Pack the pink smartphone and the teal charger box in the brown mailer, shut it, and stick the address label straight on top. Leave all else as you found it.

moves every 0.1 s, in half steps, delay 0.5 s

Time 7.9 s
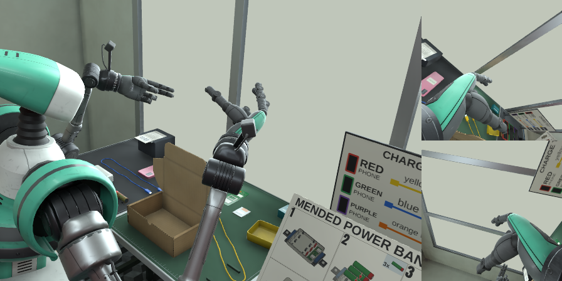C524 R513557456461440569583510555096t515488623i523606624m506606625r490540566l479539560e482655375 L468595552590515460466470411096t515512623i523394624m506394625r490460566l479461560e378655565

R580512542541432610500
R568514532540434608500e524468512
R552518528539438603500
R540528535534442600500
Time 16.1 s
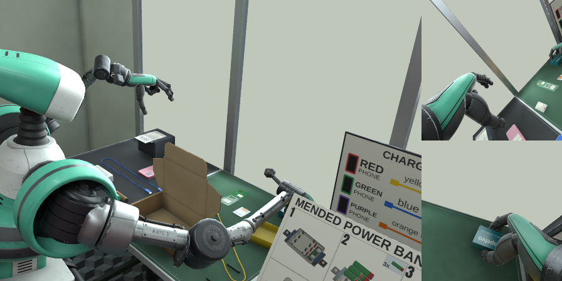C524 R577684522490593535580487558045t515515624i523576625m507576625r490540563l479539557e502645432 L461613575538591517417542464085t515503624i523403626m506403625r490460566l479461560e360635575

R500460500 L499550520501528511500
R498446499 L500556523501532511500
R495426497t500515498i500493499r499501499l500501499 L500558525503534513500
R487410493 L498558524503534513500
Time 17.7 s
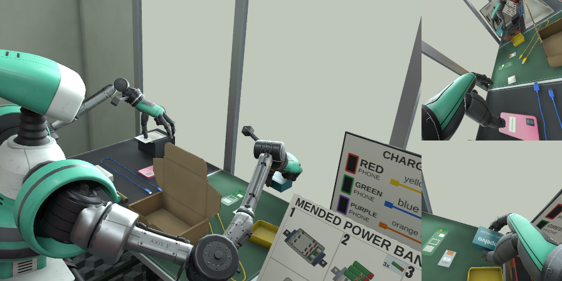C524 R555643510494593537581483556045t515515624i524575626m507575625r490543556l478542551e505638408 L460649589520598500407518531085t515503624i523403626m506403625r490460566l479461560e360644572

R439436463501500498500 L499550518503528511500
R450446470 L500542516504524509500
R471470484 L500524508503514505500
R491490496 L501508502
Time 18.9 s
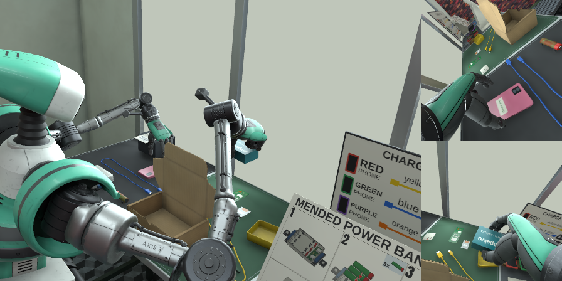C524 R527613493498592540581478554045t515515624i524575626m507575625r490543556l478542551e504628393 L460674598501600499431501572085t515503624i523403626m506403625r490460566l479461560e380643571

L492540498
L498538499
L500536500
L501528498
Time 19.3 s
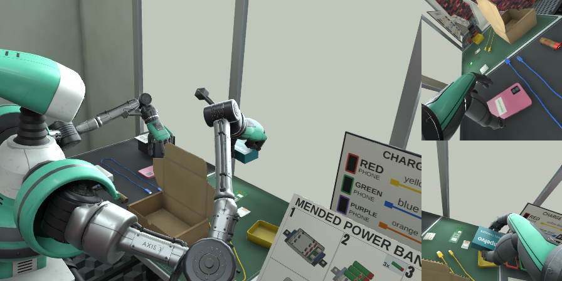C524 R526613493498592540581479555045t515515624i524575626m507575625r490543556l478542551e504628393 L459675598501600499431501572085t515503624i523403626m506403625r490460566l479461560e380643571

hold
hold
hold
L499500502
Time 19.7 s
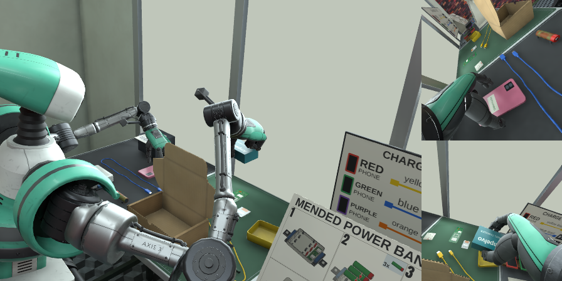C524 R526613493498592540581479555045t515515624i524575626m507575625r490543556l478542551e504628393 L458684598501600499431501572085t515503624i523403626m506403625r490460566l479461560e378647570

L500502500
L500504500
hold
Lt500494500i500504500m501505500
hold
Lt500493500
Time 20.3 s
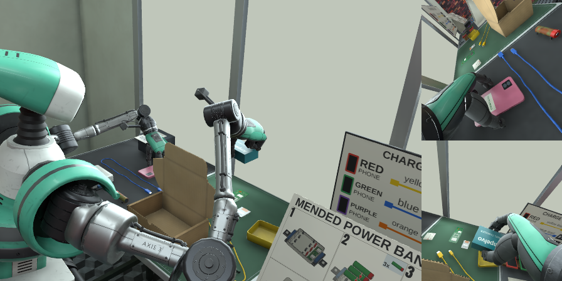C524 R526613493498592540581479555045t515515624i524575626m507575625r490543556l478542551e504628393 L458686598501600499431501572085t515503624i523403626m506403625r490460566l479461560e378648570

Lt500492501i500504500m500505501
Lt500492501m500505501
L500506500i500504500m500505500
Ri498492499m499493499 L500506500i500504500
Lm500505500
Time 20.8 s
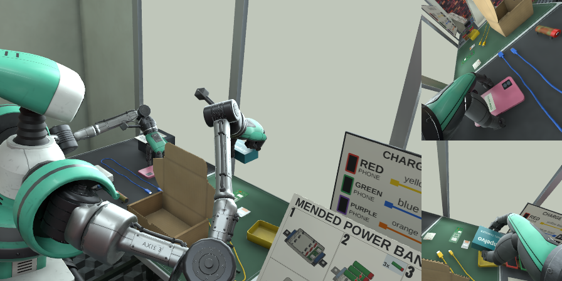C524 R526613493498592540581479555045t515515624i524575626m507575625r490543556l478542551e504628393 L458686598501600499431501572082t515503624i523406626m506405625r490460566l479461560e378648570

L500504500i500504500m500505500
Li500499500
Lm500505500
Lt500499500m500505500
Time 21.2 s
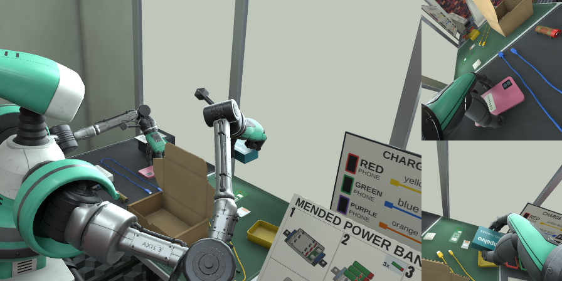C524 R526613492498592540581479555045t515515624i524575626m507575625r490543556l478542551e504628393 L458686598501600500431501572075t515499624i523410626m507408626r490460566l479461560e378648570

Lt500498500m500501500
Lt500490501i500504500m500504500r500500498l500499499
Lt500482500i500508500m499507499r500500497l501500497
Lt500477500i500510500m499509499l501499497
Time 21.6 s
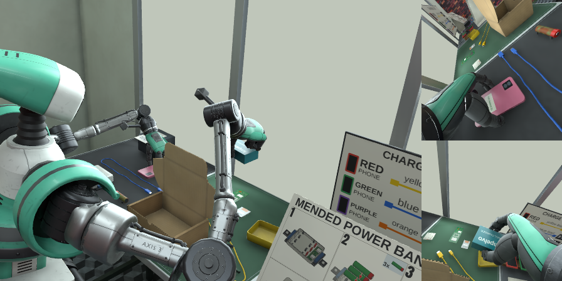C524 R526613493498592540581479555045t515515624i523575626m506575626r490543556l478542551e504628393 L458686598501600500431501572070t515499624i523413626m507413625r490460566l479461560e378648570

Lr500500497
R502500501 Lt501477498i499508499m500510498r500500497l501500498
Lr500500497l500500498
L501504498498500499500r500500497l500500498
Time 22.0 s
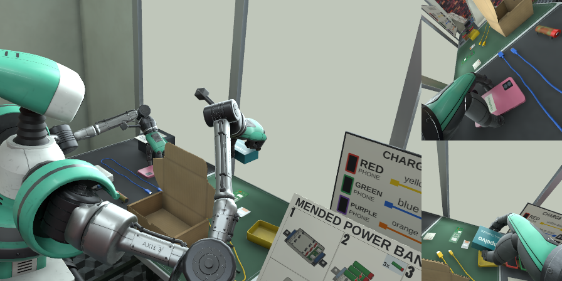C524 R526613492498592540581479555045t515515624i523575626m506575626r490543556l478542551e504628393 L458686598501600500431501572068t515498624i523414626m507415625r490460565l478461559e378648570

Lr500500497l500500498
L500494500500500500500t501477499l500499498
Rt500515497m501493498 L501486498r500499498l500499498
L502470499498500499500
L501454498
L501432496499498498500i500509500r499499499l500499499
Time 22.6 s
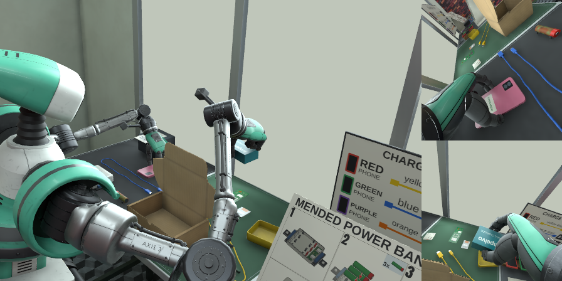C524 R526613493498592540581479555045t515515624i523575626m506575626r490543556l478542551e504628393 L458686598500600500431500572064t515496624i523417625m506417625r491460560l479460554e378647570

L500410494499494496500
L499408489498484493500
L500418484498474491500m500511498r500499499
L500432477497466489500
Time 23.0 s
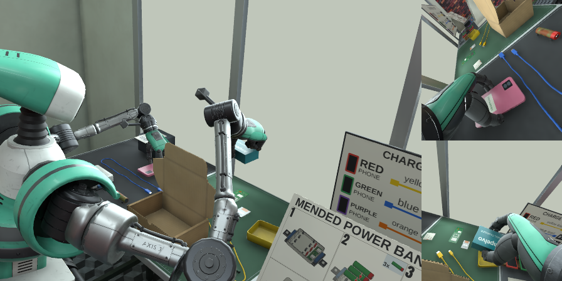C524 R527613493498592540581479555045t515515624i523575626m507575626r490543556l478542551e504628393 L458683598500600500431500572064t515495624i523416625m506416625r491459558l479459552e378647570

L500440475497464487500
L500442477497466487500
L502442478497466487500
L502442476495464486500e456494501
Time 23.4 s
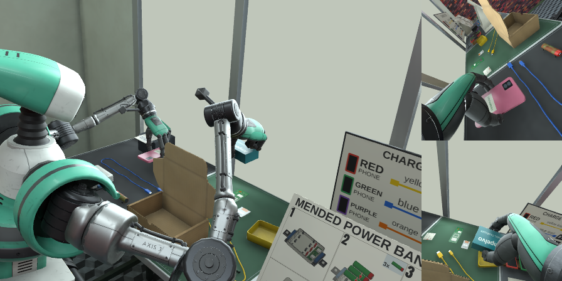C524 R527613493497592540581479555045t515515624i523575626m507575625r490543556l478542551e504628393 L458666597503600499427503568064t515495624i524416626m506416625r490458557l478458551e376643572

L500442475495464486500
L500442475498466485500
L500442475497466487500
L502442476497466487500
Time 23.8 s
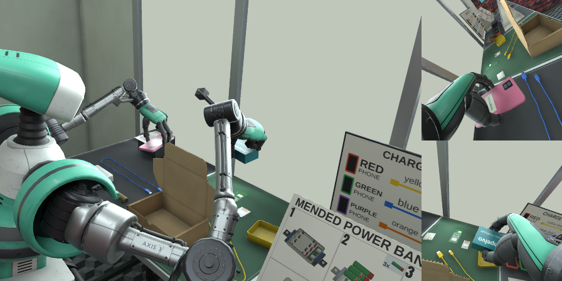C524 R526613493497592540581479555045t515515624i523575626m507575625r490543556l478542551e504628393 L459653592513599499413511548064t515495624i524416626m506416625r490458556l478458551e367644572

L502442476497466487500
L502442476495464486500
L502440476496464484500
L500442475497466487500
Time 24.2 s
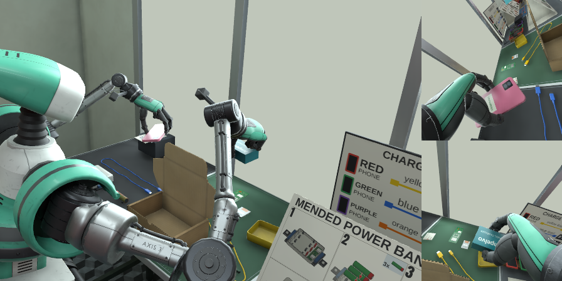C524 R527613493497592540581479555045t515515624i523575626m507575625r490543556l478542551e504628393 L460641587523597502405522523064t515495624i524416626m507416625r490458556l478458551e359642572

L500442475497466487500
L502446476497466487500
L502452478497470489500
L502464484498480493500
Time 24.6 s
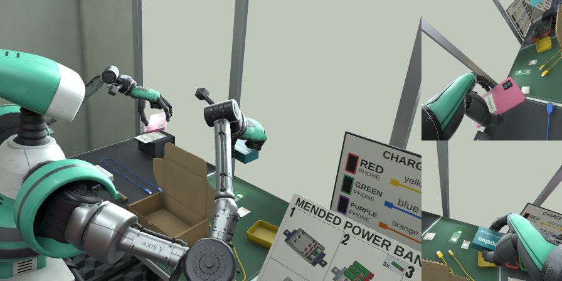C524 R527613493497592540581479555045t515515624i523575626m507575625r490543556l478542551e504628393 L461628582531595506405531497064t515495624i524416626m507416625r490458556l478458551e355640573

L500482492499490496500
hold
hold
hold
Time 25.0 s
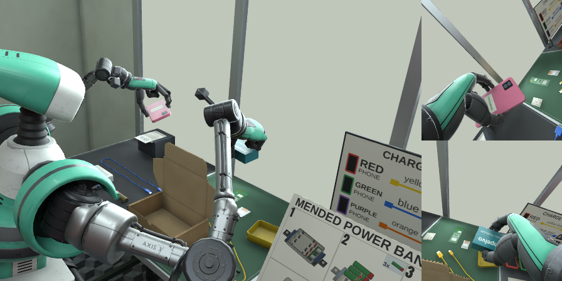C524 R526613493498592540581479555045t515515624i523575626m507575625r490543556l478542551e504628393 L461616577538591513413541473064t515495624i524416626m507416625r490458556l478458551e357637574

Rt502516498i500493499m499493498 B498498501
B491494503
B482487507
L496492491502500501500 B473481511
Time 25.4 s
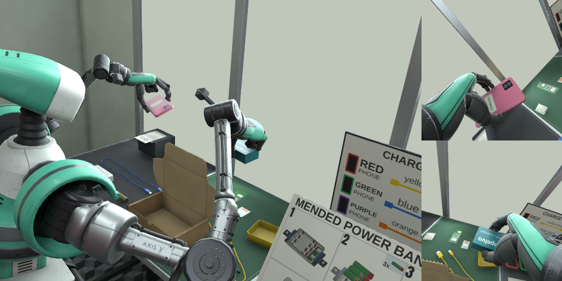C524 R527613493498592540581479555045t515515624i523575626m507575625r490543556l478542551e504628393 L462612575540590516417544464064t515495624i524416626m507416625r490458556l478458551e360635575

B465475513
B460472515
B458470516
B458470516
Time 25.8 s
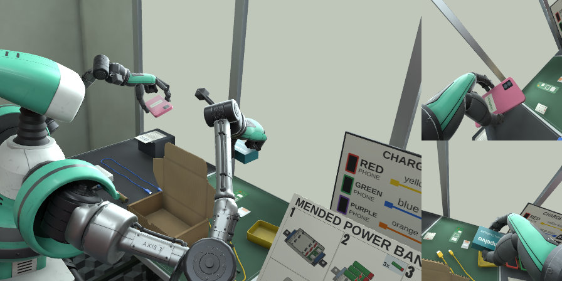C524 R526613492497592539581479555045t515515624i523575626m506575625r490543556l478542551e504628392 L461612575540590516417543464064t515495624i524416626m507416625r490458556l478458551e359635573

B460471515
L500500500 B465475514
B472480511
B480486508
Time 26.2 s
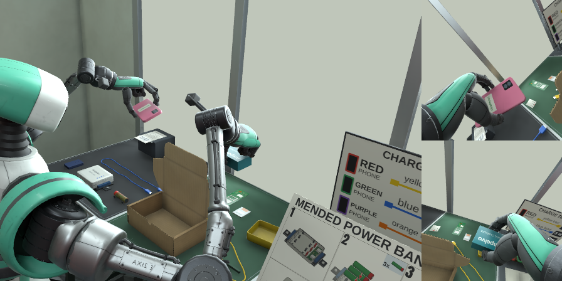C524 R520613480496592540579479558045t515515624i523575626m506575625r490543556l478542551e501628380 L451612559539590518419543461064t515495624i524416626m507416625r490458556l478458551e350635555

B489493504
hold
hold
hold
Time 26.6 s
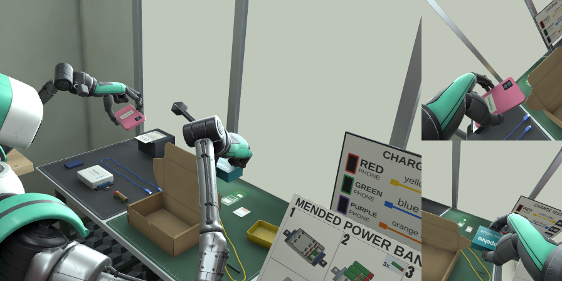C524 R513613465494592540576478561045t515515624i523575626m506575625r490543556l478542551e499628365 L441611541538590520420543458064t515495624i524416626m507416625r490458556l478458551e340635533

hold
hold
hold
hold
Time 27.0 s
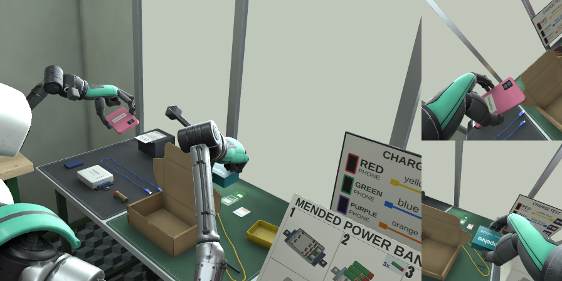C524 R511613461494592539575478562045t515515624i523575626m506575625r490543556l478542551e498628360 L438612536538590521421543456064t515495624i524416626m507416625r490458556l478458551e337635526

L517526482497496505500
Rt500516498 L535552460491492512500
L549566447488488515500
L553572442489488518500
